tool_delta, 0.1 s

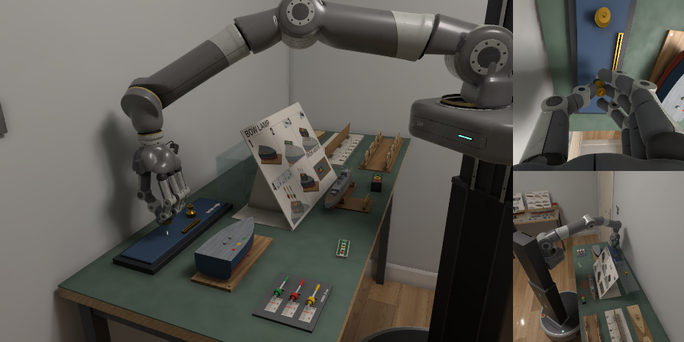R -243 443 915, 7 100 -4, 92 -8 -39, 8, tips 0 -14 175, 30 7 177, 0 17 179, -30 8 176. Base. Camera 1334, -1 35 94, 100 2 0

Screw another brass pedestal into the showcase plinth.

R502499510500501492492t500501500i500500500m500493498r500500500 B500500500
